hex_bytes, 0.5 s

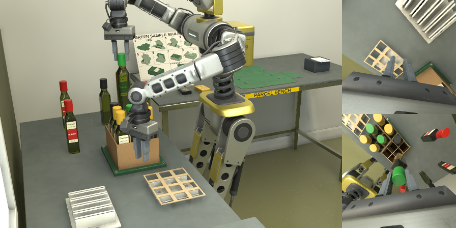R -203 373 1628, 1 100 0, -98 1 20, 33. L -110 600 1223, 0 100 0, -76 0 65, 22. Base. Camera 1522, -1 35 94, 100 3 0

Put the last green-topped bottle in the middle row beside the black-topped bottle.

AB369687F7F67F2A20CAC800800800800800800CC5800800800
